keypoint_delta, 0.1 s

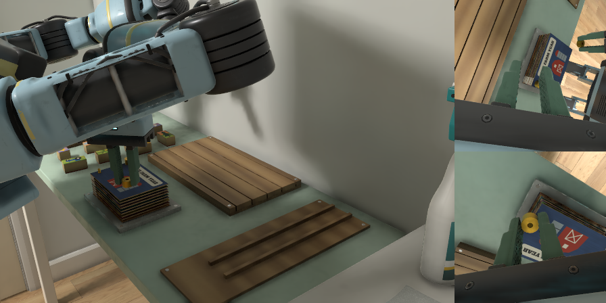R -204 392 812, 0 100 1, -97 0 23, 20. L -124 285 1056, 7 77 -63, -62 -47 -63, 24. Base. Camera 1278, -2 39 92, 100 5 0

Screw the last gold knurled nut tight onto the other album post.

R472500537497500507504500495 L500500500 B500500500
